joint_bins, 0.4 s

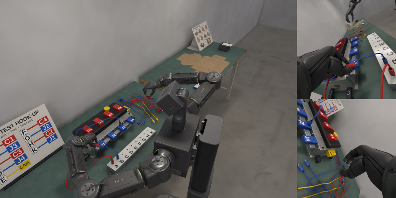R joints 55 125 -55 131 99 -29 -3, 381 -430 237, 30 -12 -95, 92 29 26, 25, tips 12 20 104, 18 58 106, 3 58 106, -10 59 102, -23 60 92. L joints 80 46 -78 92 126 -58 -46, 510 79 165, -11 -31 -94, -13 95 -30, 3, tips 13 -29 105, 13 -50 106, 5 -38 53, -8 -36 47, -18 -35 43. Torso joints 656. Base. Camera -109 812 1137, 30 -76 -58, -93 -37 1

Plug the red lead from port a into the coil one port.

128 128 128 128 128 128 128 81 128 128 128 128 128 128 128 128 128 128 128 128 128 128 128 137 110 136 119 103 144 105 0 128 124 126 129 132 125 128 128 128 128 128 128 128 128 128 128 128 128 128
